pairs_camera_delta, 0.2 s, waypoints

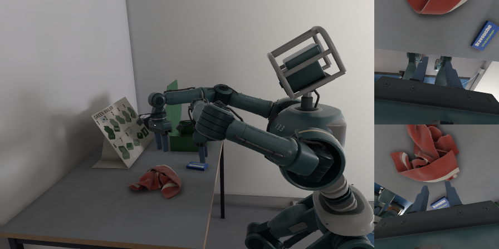R -105 101 1232, 10 97 23, -62 -12 78, 38. L 66 128 1129, 8 92 38, 25 -38 89, 38. Base. Camera 600, -5 -95 -30

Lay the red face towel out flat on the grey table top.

R: position x=+0 y=+0 z=+0 | L: position x=+0 y=+0 z=+0 | base forward=+47 left=+30 turn_left=+0.5
